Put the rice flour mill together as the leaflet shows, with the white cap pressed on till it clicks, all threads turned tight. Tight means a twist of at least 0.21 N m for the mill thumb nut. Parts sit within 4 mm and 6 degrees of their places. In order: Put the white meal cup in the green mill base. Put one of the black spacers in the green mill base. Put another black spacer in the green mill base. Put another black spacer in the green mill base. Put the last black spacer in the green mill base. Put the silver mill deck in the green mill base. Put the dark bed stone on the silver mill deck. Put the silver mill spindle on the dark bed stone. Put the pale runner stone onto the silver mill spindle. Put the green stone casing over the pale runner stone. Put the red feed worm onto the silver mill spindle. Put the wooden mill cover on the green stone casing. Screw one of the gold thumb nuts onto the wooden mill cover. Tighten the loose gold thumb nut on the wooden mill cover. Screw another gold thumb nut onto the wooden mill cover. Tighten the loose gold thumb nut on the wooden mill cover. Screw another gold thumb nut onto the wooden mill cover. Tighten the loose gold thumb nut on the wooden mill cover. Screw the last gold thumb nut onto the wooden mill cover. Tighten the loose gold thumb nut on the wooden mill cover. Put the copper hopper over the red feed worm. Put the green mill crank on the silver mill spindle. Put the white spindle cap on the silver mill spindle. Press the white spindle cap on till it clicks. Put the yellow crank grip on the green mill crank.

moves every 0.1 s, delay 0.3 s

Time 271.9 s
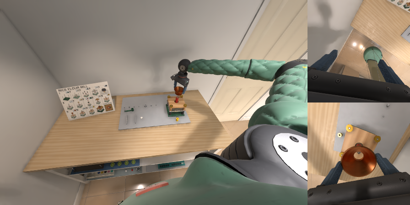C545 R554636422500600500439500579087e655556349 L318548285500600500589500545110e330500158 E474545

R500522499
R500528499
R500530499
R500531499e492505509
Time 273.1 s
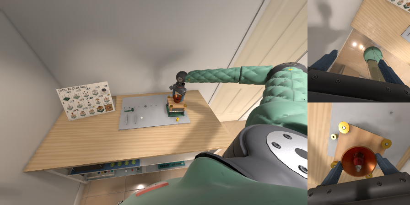C545 R554658422500600500439500579087e651561353 L318548285500600500589500545110e330500158 E474545

R500499500
hold
R500498500
hold
hold
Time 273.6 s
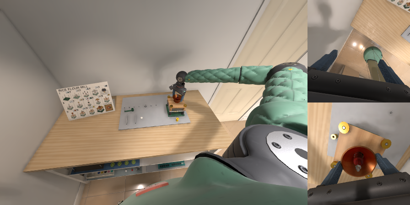C545 R553659422500600500439500579087e651561353 L318548285500600500589500545110e330500158 E474545

hold
R500499498
R500500498
R501501499
R501502499500500501500
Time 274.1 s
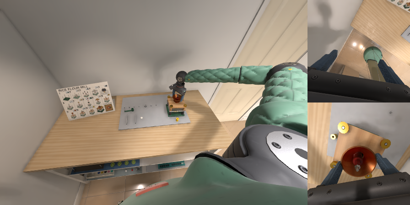C545 R553658422500600500439500579087e651561353 L318548285500600500589500545110e330500158 E474545

R500503498
R500502499
R500501499
R501499499
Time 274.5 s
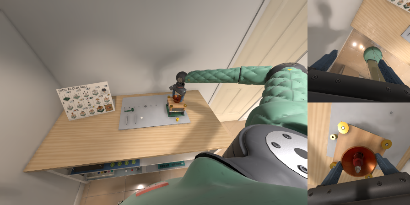C545 R553660422499600500439500579087e651561353 L318548285500600500589500545110e330500158 E474545

hold
hold
R500500499
R500502499500500500513
